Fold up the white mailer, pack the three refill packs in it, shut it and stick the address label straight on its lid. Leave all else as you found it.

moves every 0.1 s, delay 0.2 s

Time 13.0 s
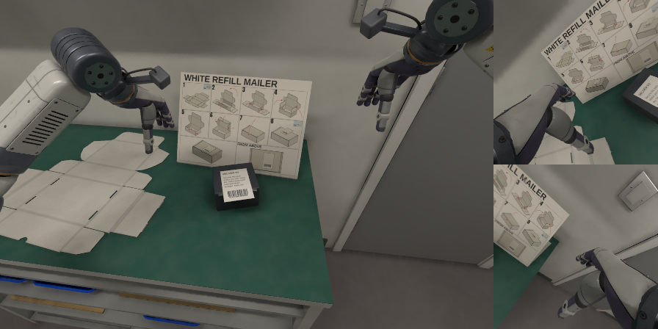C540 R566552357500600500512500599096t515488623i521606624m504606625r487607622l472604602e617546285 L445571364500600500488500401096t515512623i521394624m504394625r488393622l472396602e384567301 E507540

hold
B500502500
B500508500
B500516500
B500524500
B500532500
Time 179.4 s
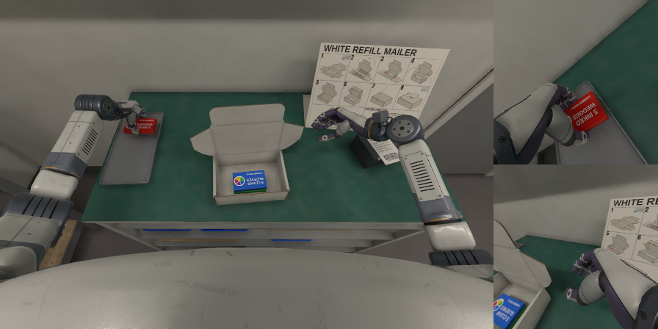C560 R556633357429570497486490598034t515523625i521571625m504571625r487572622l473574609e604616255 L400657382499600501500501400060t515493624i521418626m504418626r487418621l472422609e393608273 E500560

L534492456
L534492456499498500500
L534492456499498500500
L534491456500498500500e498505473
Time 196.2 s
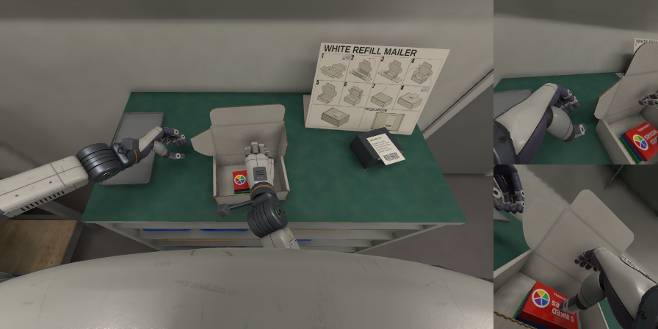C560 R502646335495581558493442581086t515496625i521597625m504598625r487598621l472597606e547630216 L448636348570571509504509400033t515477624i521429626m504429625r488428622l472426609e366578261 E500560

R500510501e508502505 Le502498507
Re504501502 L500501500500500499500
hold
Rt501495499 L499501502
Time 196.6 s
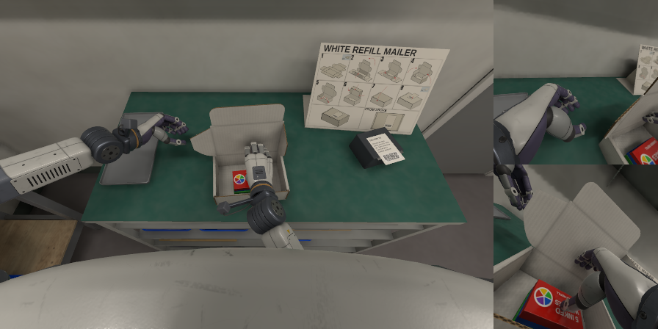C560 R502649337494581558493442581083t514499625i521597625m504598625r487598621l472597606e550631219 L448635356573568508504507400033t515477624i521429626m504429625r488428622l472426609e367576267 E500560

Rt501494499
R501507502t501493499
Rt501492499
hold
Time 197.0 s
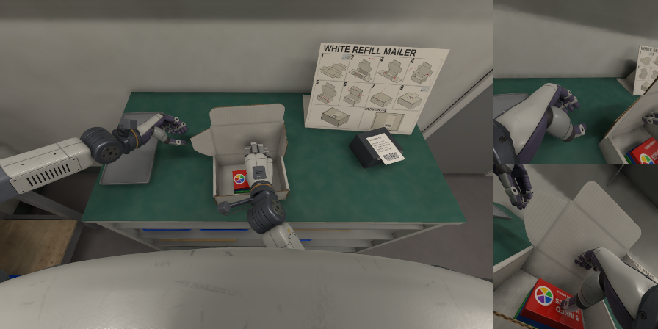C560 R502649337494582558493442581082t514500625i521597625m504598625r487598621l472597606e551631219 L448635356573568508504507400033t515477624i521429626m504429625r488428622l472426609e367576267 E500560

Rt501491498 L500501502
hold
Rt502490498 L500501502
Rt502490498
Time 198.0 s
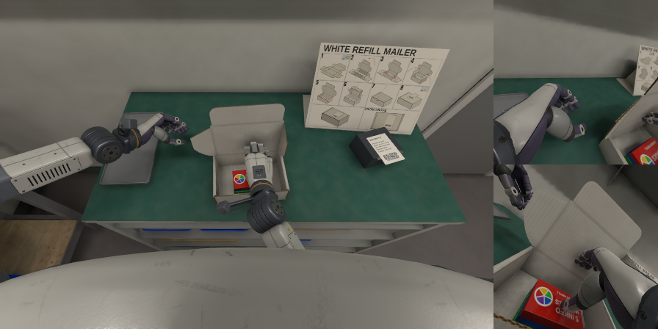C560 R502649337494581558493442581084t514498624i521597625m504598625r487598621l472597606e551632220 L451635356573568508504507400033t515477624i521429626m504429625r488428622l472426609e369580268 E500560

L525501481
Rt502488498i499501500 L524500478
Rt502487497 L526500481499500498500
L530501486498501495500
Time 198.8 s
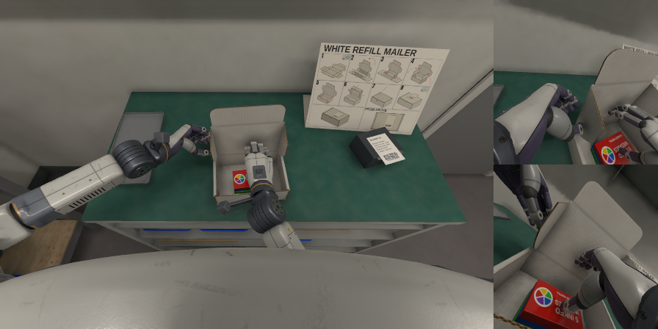C560 R502649337494581558492442581084t515498625i521596626m504597625r487598621l472597606e551632220 L474635346578562506504505400032t512476624i521429626m504429625r488429622l472426609e378599263 E500560

Rt503487497 L512502505497500495500t503500500i500507500m500505500r500505500l500505500
Rt503488497i500502500 L508502505498500496500i500507500m500505500r500505500l500505500
Rt503488497m499500500 L505502505499500496500i500501499m500505500r500505500l500505500
Rt503489497 L505501504500500497500m500505500r500505500l500505500
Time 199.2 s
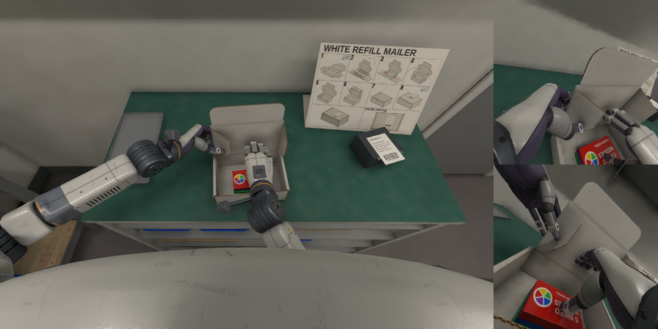C560 R502649337494581558492442581085t515497624i521597625m505597625r487598621l472597606e551632220 L480635347583556503504500400024t513475624i521436626m504435625r488434622l472432609e381602265 E500560

L504501503m500505500r500505500l500505500
Rt503490498 Lm500505500r500505500l500505500
Rt504491498 L500501502t502488498i500505499m500502499
Rt504492498i501501500 Lt503475493i500512497m500505497
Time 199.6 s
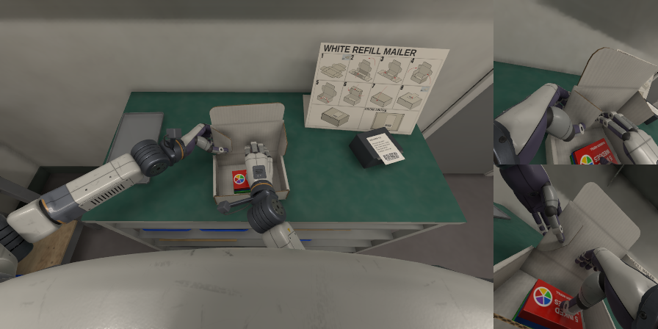C560 R502649337494581558492442581085t515497624i521598625m504597625r487598621l472597606e551632220 L482635348585553503504500400023t514476625i521437625m504439626r488440622l472437609e382602266 E500560

Rt503491498 Lt504463485i499518493m500508495r500505498
R500507500501501500500t504491498 Lt503470487i499516494m500510495r501507497
Ri500501500 Lt502479491i499516494m501511496r501507497l500503500
R500507501t503491498 Lt502481492
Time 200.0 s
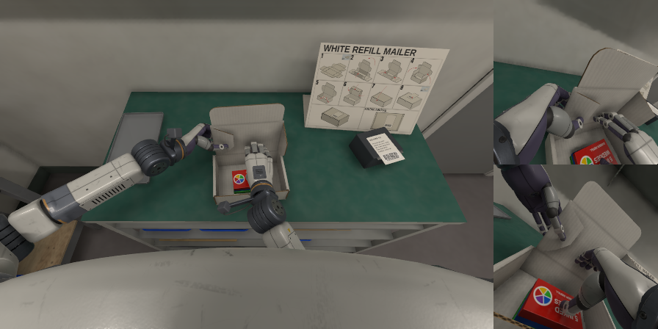C560 R502649337494581558492442581085t516498623i521598625m504597625r487598621l472597606e550632219 L482635348584553503504500400004t516461621i521442624m504442624r488443622l472441609e382602266 E500560

Lt502479490i500517493m501511495
hold
Rt503491498i500501500 Lt502475489i499518492m500513494l500503500
hold
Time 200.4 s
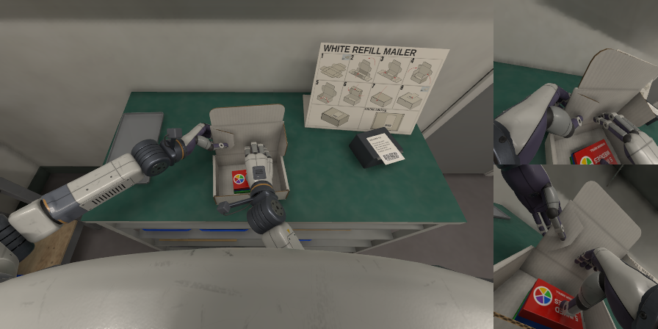C560 R502649337494581558493441581085t516498623i521597626m504597625r487598621l472597606e550631219 L482635348584553503504501400002t516461622i522444624m505444625r488445621l472444609e382602266 E500560

Rt502491498
Ri500501499
Lt501474488i496518492r500506497l501502499
Ri500502499
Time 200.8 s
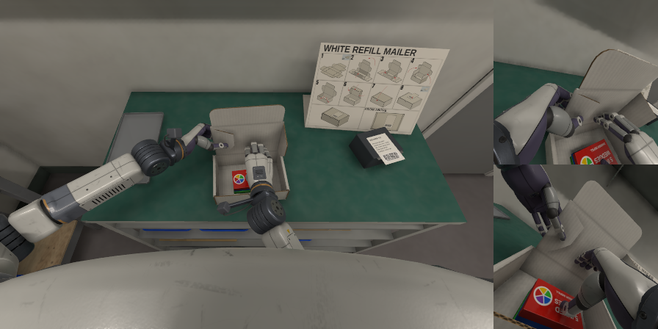C560 R502649337494581559493441581085t516497622i521597626m504597625r487598621l472597606e550631219 L482636348584553503504500400002t516462622i524445624m504445625r488445621l472446609e382602266 E500560

hold
hold
Rt502491498m501500500
hold
Rt502490498 Lt500474488r501505498l502501500
hold
Ri499503500
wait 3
Ri500504499 Li496518491
hold
hold
Rt502490498i500504499
R501506501
Lt499475489i496519491l501502499
hold
Rt502489498i500505499
hold
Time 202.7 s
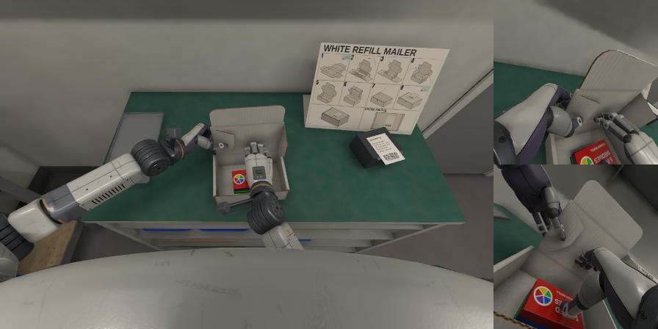C560 R502649337494581559493441580085t516497622i521596626m505597625r487598621l472597606e550631219 L482635348584553503504500400002t516463623i524446624m504446625r488446621l473447609e382602266 E500560

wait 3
Lt499474488i495519490l500501500
Ri501506498
hold
hold
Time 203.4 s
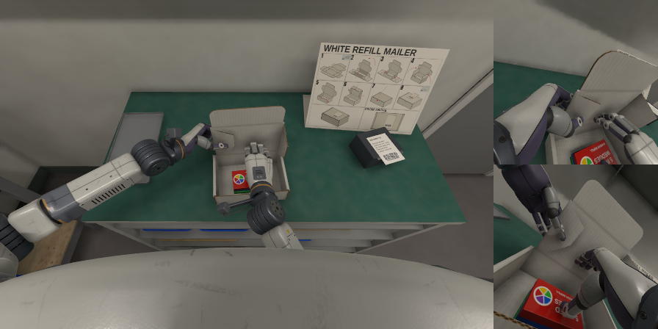C560 R502649337494581559493441580085t516497622i521596626m505597625r487598621l472597606e550631219 L482635348585553503504500400002t515463623i522446624m504446625r488446621l473447609e382602266 E500560

Rt501489498i500506499m499500500 Li499518491l502502499
hold
hold
Lt501475489i502517492l501501499
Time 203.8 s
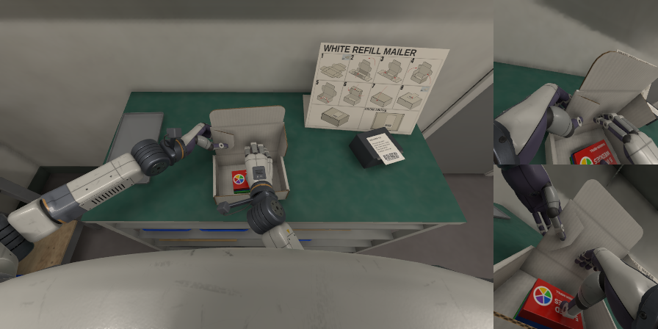C560 R502649337494581558493441581085t516497622i521597625m504597625r487598621l472597606e550631219 L482635348585553503504501400002t514463623i518446624m504446625r488446621l473447609e382602266 E500560

L499502500499500500500
Ri500506499
Li497519490l499500500
hold
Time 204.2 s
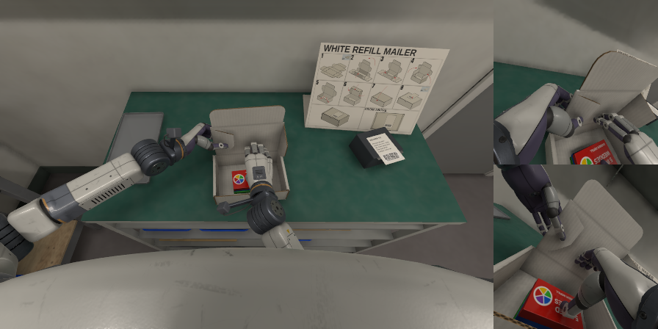C560 R502649337494581558493441581085t516497622i521597625m504597625r487598621l472597606e550631219 L482635348585553503503500400002t515463623i524446624m504446625r488446620l474447608e382602266 E500560

hold
Li500518491
hold
Ri500507498
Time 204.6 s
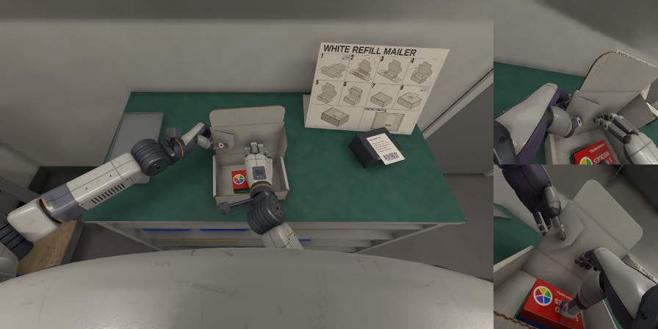C560 R502649337494581558493441581085t516497622i521597626m504597625r487598621l472597606e550631219 L482635348585553503503501400002t514463623i518446624m504446625r488446620l472447609e382602266 E500560

Li503516492l500501500
hold
hold
hold
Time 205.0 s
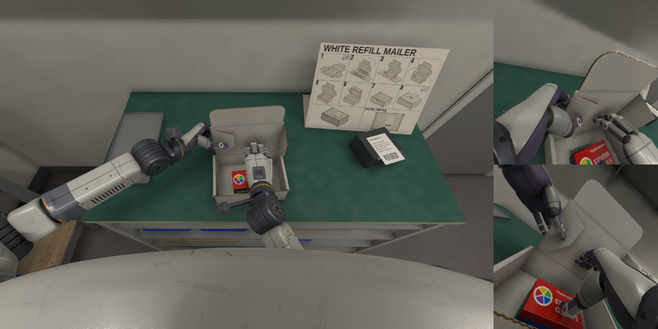C560 R502649337494581558493441581085t516497622i521597625m504597625r487598621l472597606e550631219 L482635348585553503503501400002t514463623i517446624m504446625r488446620l472447609e382602266 E500560

L498503499t500482493i503513494m500508496r500503499l500501500
L497503499499500501500t500495499i501504499m500502499r500501500
L496503498499500502500t500501500i499499500m500499500r500499500l500499500
L495503498t500503500i498497500m500497500r500497500l499496500
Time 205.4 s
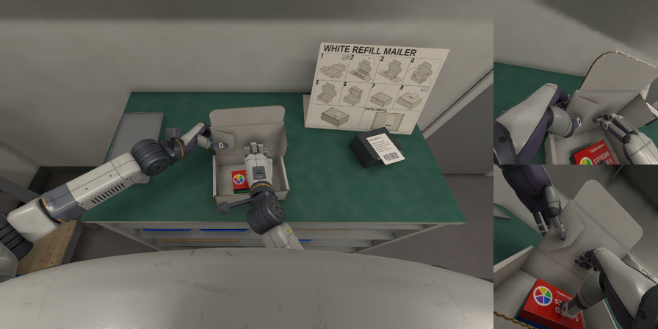C560 R502649337494581558493441581085t517497622i521597625m504597625r487598621l472597606e550631219 L482635348585553503503501400003t514464623i519446624m504446625r488446621l472447609e381602266 E500560

L494503498499499502500t499505500i499495500m500494500r500493500l500496500
L494503499t500519500i500485500m501484499r499481500l501474499
L492502499499500502500t501520500i501481500m501484499r500481500l501477500
L490501499500500503500t502519500i504480499m501488499r500488500l501484500
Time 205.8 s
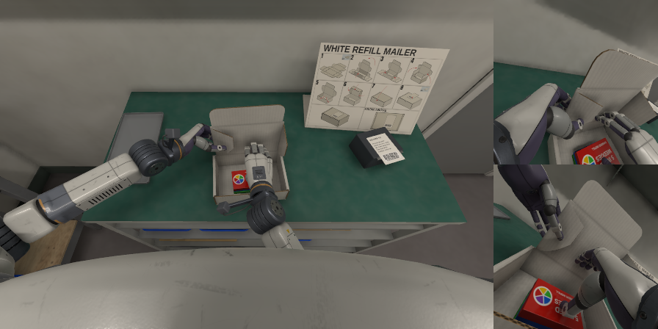C560 R502649337494581558493441581086t517497622i521599625m504597625r487598621l472597606e550631219 L480636347583555503504500400019t514471624i517438625m504437625r487437621l471439610e381601265 E500560

Ri500503500 L485499499500500504500t502512499i503492500m500494500r501495500l500496500
Ri500502500 L481499498499500505500t501500501i502500501r500499500
Ri500501500 L477499499499500505500t500494501i501504501
R501504500t499482497i500494500m500494500r500493500l500495502e503500499 L478496498501500505500t499492501
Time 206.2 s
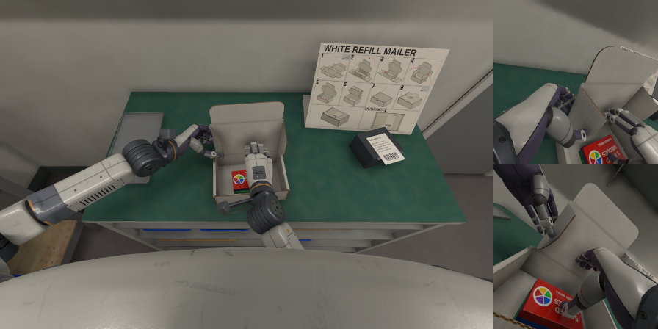C560 R502649337494581558493442581088t517497622i521601625m504597625r487598621l472597606e550631219 L474636347580559503504500400052t516490623i520422625m504425625r488424621l472423609e377597264 E500560

R502496495500500500500t499492501i500487500m500488500r500487500l500489503e512500500 L483477499504500508500
R505487488499499500500t498494501i500487500m500488500r500487500l500489503e523500500 L489457499508499511500
R511483480497497503500t499501501i500487500m500488500r500488500l500495501e541500504 L496444500511498513500
R516482476494494506500t499508501i500494500m500495500r500495500l499501499e557498509 L501443500511497514500r500502500l500502500
